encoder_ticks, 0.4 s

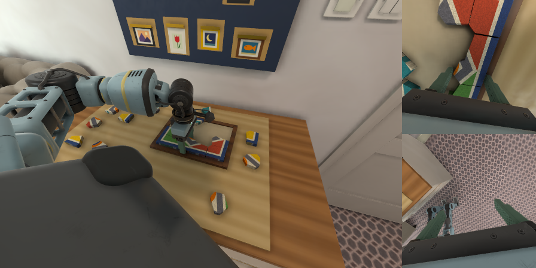R joints 39 122 11 108 126 -96 21, 376 -446 333, 0 0 -100, 0 -100 0, 110. L joints 104 71 -81 117 -99 85 -19, 443 358 36, 1 0 -100, -91 -42 -1, 71. Torso joints 336. Base. Head 43 46. Camera 196 55 478, 51 48 -71, 68 -73 0
2488,3431,2178,3273,3479,952,2288,110,3233,2858,1129,3382,923,3017,1827,71,336,0,0,2048,2536,2567

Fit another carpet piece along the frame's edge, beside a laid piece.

2489,3431,2178,3273,3479,951,2288,110,3246,2862,1140,3387,938,3036,1826,71,336,0,0,2048,2536,2567
